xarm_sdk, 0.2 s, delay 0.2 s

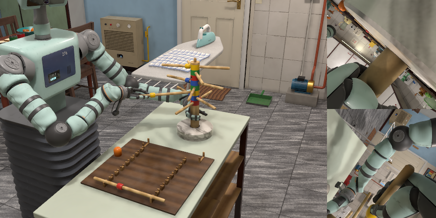R 377 199 1024, 79 55 -29, -57 82 0, 5, tips 13 32 104, 18 48 105, 3 50 105. L 596 318 918, 96 -27 0, 27 96 0, 36, tips 13 -15 105, 18 -64 105, 4 -64 105. Base. Camera 1142 -1078 1657, -42 80 -42, 89 46 -2
right.set_servo_cartesian([377.2, 198.7, 1024.3, -179.5, 73.3, -144.6])
right.set_gripper_position(48)
right.move_thumb(12.5, 31.7, 104.4)
right.move_index(18.1, 47.8, 105.3)
right.move_middle(3.2, 49.7, 105.5)
left.set_servo_cartesian([596.1, 317.7, 917.6, -80.3, 89.9, -96.3])
left.set_gripper_position(384)
left.move_thumb(12.7, -14.9, 104.5)
left.move_index(17.7, -63.8, 105.3)
left.move_middle(3.8, -64.0, 105.3)
base.move(0.0, 0.0, 0.0)

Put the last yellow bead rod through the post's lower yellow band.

right.set_servo_cartesian([408.1, 218.4, 1025.3, -179.3, 72.0, -144.3])
right.set_gripper_position(0)
right.move_thumb(12.8, 41.5, 100.8)
right.move_index(17.8, 42.4, 103.6)
right.move_middle(3.9, 42.6, 102.3)
left.set_servo_cartesian([596.2, 317.7, 917.6, -106.0, 90.0, -121.9])
left.set_gripper_position(382)
left.move_thumb(13.0, -14.5, 104.4)
left.move_index(17.7, -63.2, 105.2)
left.move_middle(3.9, -64.0, 104.4)
